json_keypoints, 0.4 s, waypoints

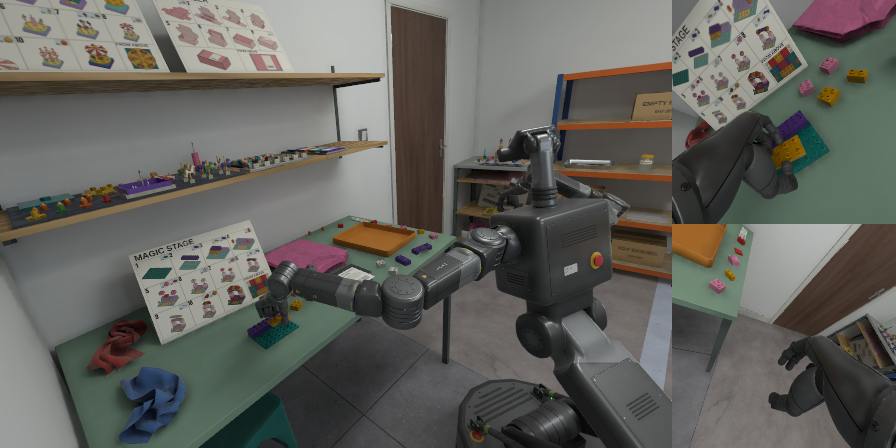R 449 -300 134, 0 0 -100, 100 0 0, 44, tips 15 17 125, 24 76 125, 6 76 125, -10 40 66, -21 39 60. L 298 788 50, 1 -1 -100, -93 -37 0, 16, tips 17 -25 107, 17 -67 108, 6 -45 62, -11 -42 56, -22 -41 51. Base. Camera -554 879 648, 88 -32 -34, -37 -92 -9
{"right": {"points": [448.5, -299.6, 253.6, 416.9, -299.8, 133.5, 480.9, -299.9, 133.7], "thumb": [15.1, 17.1, 124.5], "index": [23.7, 76.2, 125.3], "middle": [5.8, 76.1, 125.1], "ring": [-9.9, 40.0, 66.0], "little": [-21.5, 38.6, 59.6]}, "left": {"points": [297.3, 789.7, 170.4, 281.3, 781.6, 50.4, 314.9, 795.0, 50.5], "thumb": [16.8, -25.0, 106.7], "index": [17.3, -67.3, 107.5], "middle": [6.0, -45.3, 62.5], "ring": [-10.5, -42.5, 56.0], "little": [-22.0, -41.3, 51.1]}, "base": [0.0, 0.0, 0.000]}

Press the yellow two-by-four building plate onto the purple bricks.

{"right": {"points": [448.3, -299.7, 253.8, 416.8, -299.9, 133.7, 480.7, -300.1, 133.9], "thumb": [15.0, 17.3, 124.5], "index": [23.2, 75.9, 125.3], "middle": [5.8, 75.8, 125.1], "ring": [-10.0, 40.0, 66.0], "little": [-21.0, 39.1, 59.3]}, "left": {"points": [294.4, 793.7, 135.3, 286.3, 788.4, 15.2, 305.0, 797.4, 15.3], "thumb": [16.8, -29.1, 104.9], "index": [18.3, -61.1, 105.1], "middle": [6.0, -44.5, 63.3], "ring": [-10.7, -42.7, 55.7], "little": [-21.2, -40.4, 51.8]}, "base": [0.0, -0.2, 0.000]}
